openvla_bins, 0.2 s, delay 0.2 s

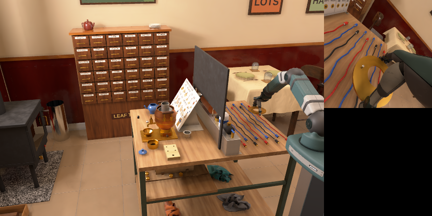R 716 18 1948, 1 90 44, 3 -44 90, 96, tips 16 -21 118, 21 114 120, 4 113 120. Base. Camera 974, -1 -90 -43

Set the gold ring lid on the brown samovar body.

123 102 101 128 126 127 255 128 128 128 128 128 128 128 128 128 128 128 128
